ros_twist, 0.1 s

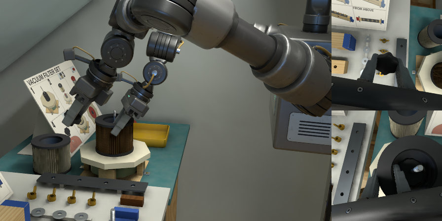R 583 32 160, 52 24 -82, 43 -90 0, 28. L 608 267 265, 55 1 -84, -5 -100 -4, 35. Base. Camera 207 1125 575, 19 -94 -29, -98 -21 4

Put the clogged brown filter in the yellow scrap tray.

right_twist: {linear: {x: 0.003, y: -0.003, z: 0.027}, angular: {x: 0.00, y: 0.00, z: 0.00}}
right_gripper: {position: 0.000}
left_twist: {linear: {x: 0.000, y: 0.000, z: 0.000}, angular: {x: 0.00, y: 0.00, z: 0.00}}
left_gripper: {position: 0.025}
cmd_vel: {linear: {x: 0.000, y: 0.000}, angular: {z: 0.00}}
